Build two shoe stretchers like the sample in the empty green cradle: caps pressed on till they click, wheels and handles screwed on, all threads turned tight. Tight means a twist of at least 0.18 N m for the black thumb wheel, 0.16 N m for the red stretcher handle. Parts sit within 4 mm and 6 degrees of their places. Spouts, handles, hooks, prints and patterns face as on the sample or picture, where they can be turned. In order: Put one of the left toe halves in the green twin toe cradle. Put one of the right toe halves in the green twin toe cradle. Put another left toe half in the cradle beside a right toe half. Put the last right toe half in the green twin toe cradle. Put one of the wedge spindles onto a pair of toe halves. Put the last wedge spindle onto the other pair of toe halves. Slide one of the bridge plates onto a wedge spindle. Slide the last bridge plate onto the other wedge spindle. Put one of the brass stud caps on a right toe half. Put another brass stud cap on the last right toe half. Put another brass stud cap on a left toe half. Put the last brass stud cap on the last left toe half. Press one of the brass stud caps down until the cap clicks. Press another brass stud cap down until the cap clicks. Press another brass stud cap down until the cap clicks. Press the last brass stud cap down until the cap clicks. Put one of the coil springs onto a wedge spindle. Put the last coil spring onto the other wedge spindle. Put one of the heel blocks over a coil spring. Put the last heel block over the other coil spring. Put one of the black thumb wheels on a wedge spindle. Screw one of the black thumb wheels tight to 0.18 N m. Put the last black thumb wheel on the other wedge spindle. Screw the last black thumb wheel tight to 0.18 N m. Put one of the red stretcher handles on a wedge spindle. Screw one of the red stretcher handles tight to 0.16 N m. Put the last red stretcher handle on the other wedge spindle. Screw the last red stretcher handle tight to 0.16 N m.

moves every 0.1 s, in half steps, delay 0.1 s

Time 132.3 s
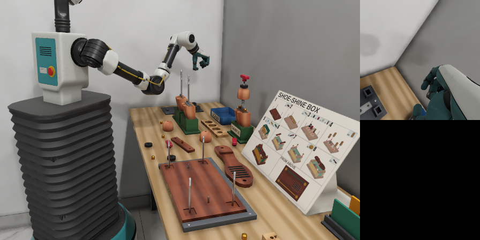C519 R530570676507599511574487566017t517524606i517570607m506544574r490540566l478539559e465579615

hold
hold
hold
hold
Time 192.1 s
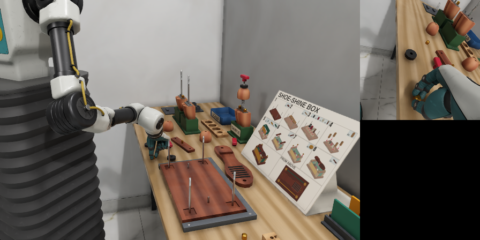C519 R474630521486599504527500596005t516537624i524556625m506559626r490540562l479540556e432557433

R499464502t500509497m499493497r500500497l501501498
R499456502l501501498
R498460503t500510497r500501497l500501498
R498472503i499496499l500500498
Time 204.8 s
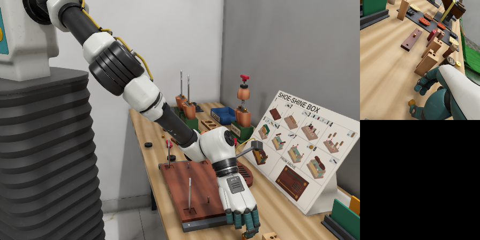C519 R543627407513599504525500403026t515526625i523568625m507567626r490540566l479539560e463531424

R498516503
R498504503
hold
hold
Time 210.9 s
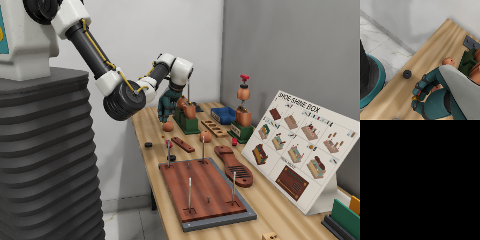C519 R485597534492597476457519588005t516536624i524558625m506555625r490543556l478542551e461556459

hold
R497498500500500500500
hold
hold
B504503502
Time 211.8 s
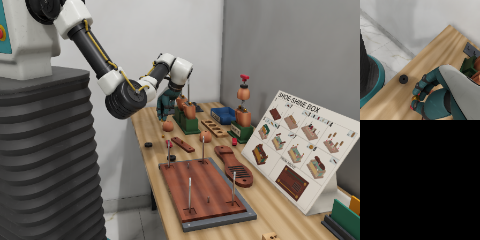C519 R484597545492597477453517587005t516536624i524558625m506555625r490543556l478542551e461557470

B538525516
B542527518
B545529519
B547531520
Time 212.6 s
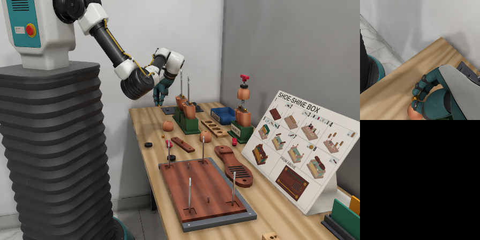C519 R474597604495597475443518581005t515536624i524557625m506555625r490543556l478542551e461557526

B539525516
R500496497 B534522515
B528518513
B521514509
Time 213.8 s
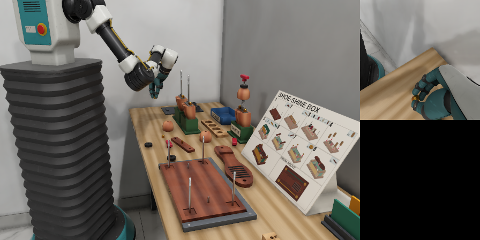C519 R468597632496597475439517577005t516536624i524557626m506555625r490543556l478542551e458556553

Rt501507498i498494498m500497499
hold
hold
R501490506502498501500
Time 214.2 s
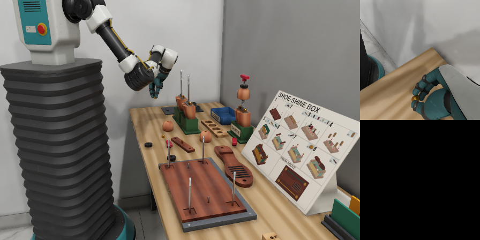C519 R468597632496597475439517577006t516536624i523558626m506555625r490543556l478542551e458556553

R506482512500496503500
R516470525502492507500
R524460537504488508500
R539454547504484508500
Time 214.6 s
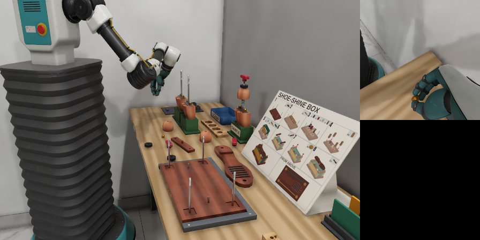C519 R470593635494597477435514575006t516535624i523557626m506555625r490543556l478542551e461555557

R554454554502482507500
R569464558502484504500
R577482554503486500500
R578500540504486501500
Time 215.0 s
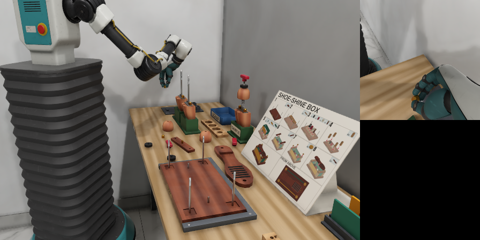C519 R486585648493597478425510566006t516535624i523557626m506555625r490543556l478542551e465549581

R576514520507484503500t501511497m500496498
R564520490513482503500t501512496i499493497
R547520466516480502500
R529516464513484500500t501510497i499494498
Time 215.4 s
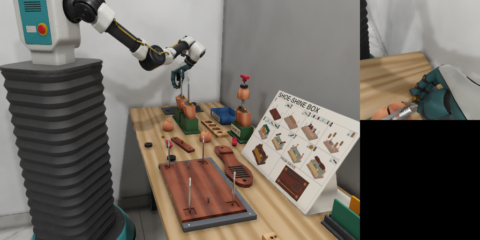C519 R500590649492598485417502556005t516536624i524557625m506555625r490543556l478542551e470542589

R514508476508488499500t501507498m500497499
R504502488
hold
R497496500500500500500
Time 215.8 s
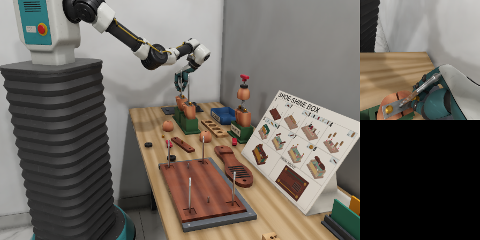C519 R502591645493599488414500551006t516536624i524557625m507555626r490543556l478542551e471541588

hold
R497498498
R494502498
R494508498
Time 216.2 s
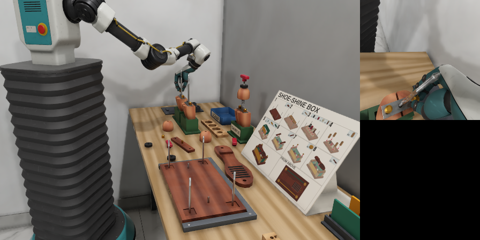C519 R502592646493599488414500551006t516536624i524557625m507555626r490543556l478542551e471541588

R494512498
R496514499
R496512499
R496508499
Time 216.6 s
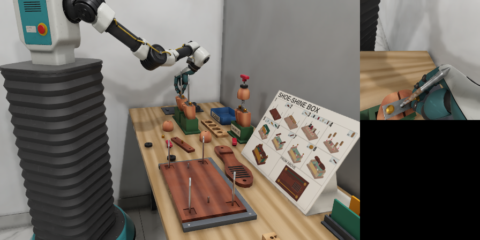C519 R502595646493599488414500551006t516535624i524557625m507555626r490543556l478542551e470541589

R497504498
hold
hold
hold
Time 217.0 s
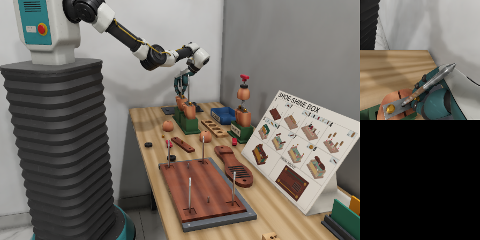C519 R502596646493599488414500551006t516535624i524557625m507555626r490543556l478542551e469542589

hold
hold
R497498495
hold
hold
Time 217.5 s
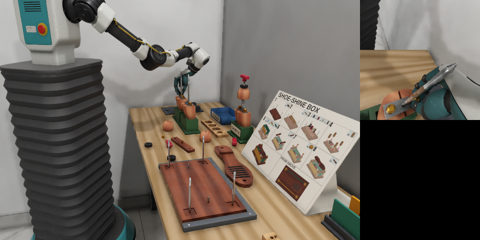C519 R502596645493599488414500551006t516535624i524557625m507555626r490543556l478542551e470542589

Ri499495498
Rt500503499i500498499m500499499
Rt500499500i500501500m500501500
Rt500497500i500503500m500503500
Rt500495500i500505500m500505500
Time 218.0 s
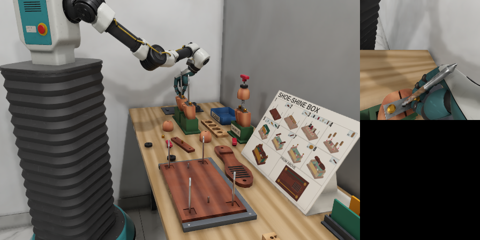C519 R502596645493599488414500551009t516534625i524559625m507557625r490543556l478542551e470542588

Rt500493500i500508500m500510500r500498503l500498503
R497496500502500501500t500496500i500505500m500509500r500497504l500499503
Rm500505500r500498506l500499503
Rm500501500l501498504
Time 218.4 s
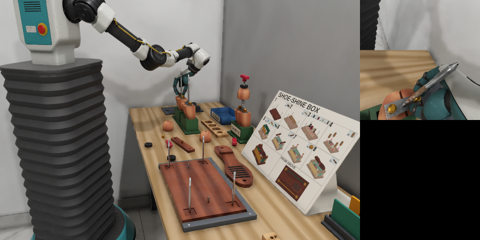C519 R502597645492599488414499551023t516528624i524565625m507567625r490540560l478541554e470542589

R497488498m500499500
R496478499r500500502l501499503
R494466508t499500500r500500502
R492458519r500500502l500500502
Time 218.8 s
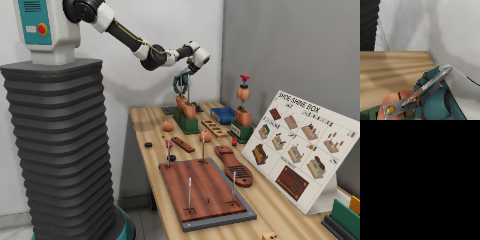C519 R501593646492599488414499551022t515528624i524565625m507566625r490540564l479539557e470541588

R493462522r500500502
R491474518r500500502l500500502
R494484511
hold
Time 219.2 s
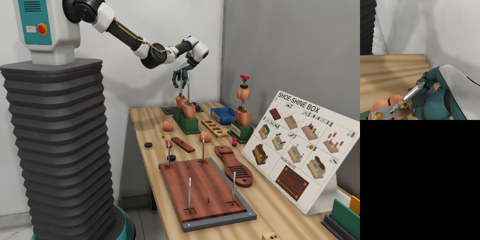C519 R500588650492599488414499551022t515528624i524565625m507566625r490540566l478539560e470540591

hold
hold
R490492502502498494500t500498500i500502500m500502500
R481488508503494487500
R464480512507488478500
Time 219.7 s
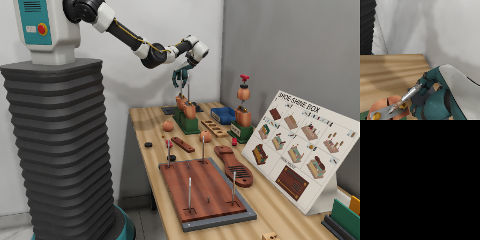C519 R500587651495599489414501550024t515527624i524566625m507567625r490540566l478539560e469542590

R448474514510484472500
R431482491507482472500
R422496460502484478500
R430514434498492493500
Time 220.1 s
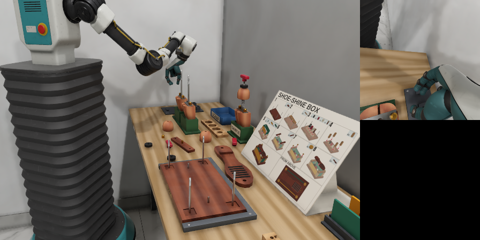C519 R489584651515599495410516540026t515526624i524567625m507568625r490540566l478539560e463551580

R447528419495498506500
R460538412494500511500
R464542410494500511500
R468542413497500507500
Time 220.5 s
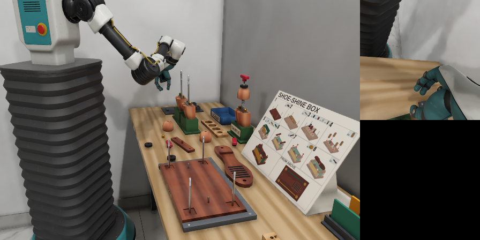C519 R478591633513599492409515538026t515526624i524567625m507568625r490540566l478539560e465552557

R472544411498500506500
R473546412
R478546413500498503500
R480548413502494501500
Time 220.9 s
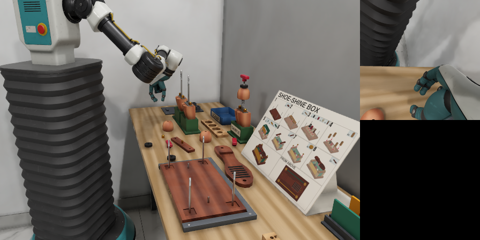C519 R473600616510599491408513537026t515526624i524567625m507568625r490540566l478539560e469544539

R485550413502490497500
R490552413504488495500
R499552412502484494500
R513548416498476499500
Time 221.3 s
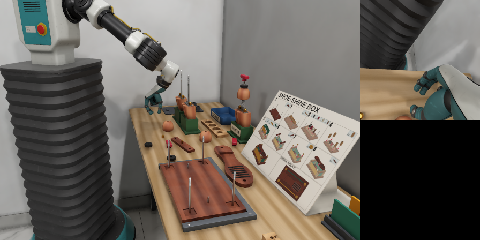C519 R470612595513599494406514530026t515526624i524567625m507568625r490540566l478539560e474526523

R528544420495470506500
R538534436488470516500
R539522454485472522500
R530510475487480520500
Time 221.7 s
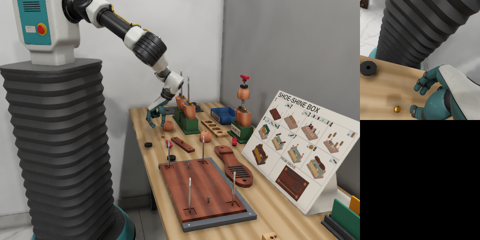C519 R476622579508599491401508509026t515526624i524567625m507568625r490540566l478539560e471531524

R518504487490488512500
R507500495495494506500
hold
hold
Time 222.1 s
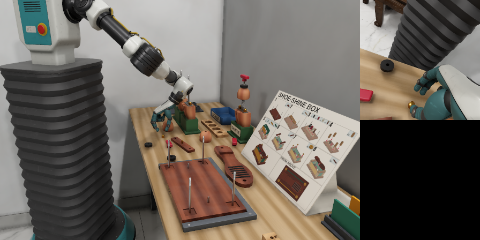C519 R480623575500599486400500501026t515526624i524567625m507568625r490540566l478539560e470536527

hold
hold
hold
R499498504
R501498506
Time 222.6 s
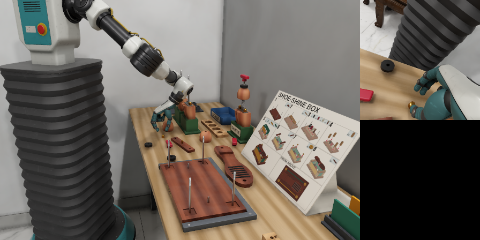C519 R480623576500599486400500501026t515526624i524567625m507568625r490540566l478539560e470536527

hold
hold
hold
R499504502
R499512502
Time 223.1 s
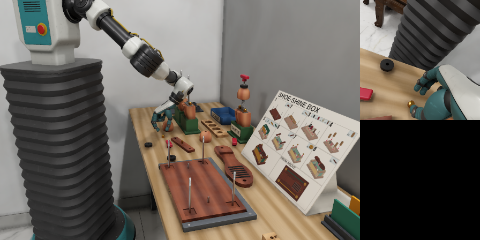C519 R480623576500599486400500501026t515526624i524567625m507568625r490540566l478539560e469537527

R499524502
R500530503
R499526502
R499518502
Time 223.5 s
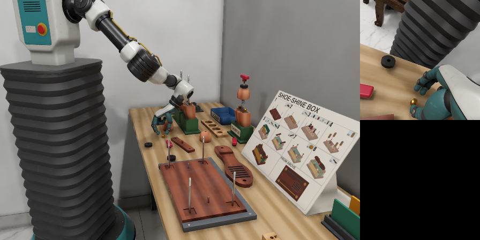C519 R480629576500599486400500501026t515526624i524567625m507568625r490540566l478539560e465544530

R499508502
hold
hold
Rt500506500i500495500m500495500
hold
